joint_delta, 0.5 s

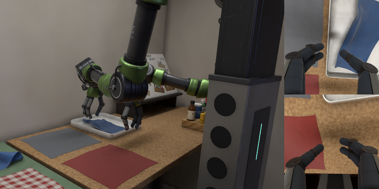R joints -35 -10 111 39 -81 117, 327 45 892, -1 6 -100, 16 -99 -6, 35, tips 0 -26 146, 12 26 147, -12 25 147. L joints -10 10 91 35 -82 107, 553 85 895, 10 3 -99, 15 -99 -2, 35, tips 0 26 146, 12 -25 147, -12 -25 147. Torso joints 715. Base. Camera -419 752 1226, 69 -70 -19, -71 -71 6

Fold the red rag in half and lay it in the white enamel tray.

R329483495440619627499t500500500i500500500m500500500 L610385629548393453501t500500500i500500500m500500500 B500500500
